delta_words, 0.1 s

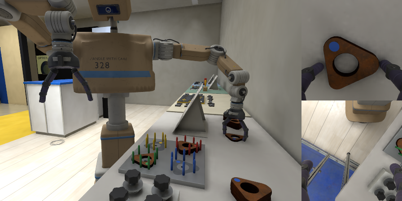R -279 86 563, 0 100 0, 98 0 21, 126, tips 0 -74 146, 0 74 147. L 443 337 867, 0 100 0, -51 -1 86, 95, tips 0 55 147, 0 -56 146. Base. Camera 352, 0 17 99, 100 0 0

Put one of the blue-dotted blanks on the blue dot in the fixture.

R left 1 tipaway 0i500500500 L left 1 down 3 away 1 tipaway 0 close 18t500495500i500507501 B500500500
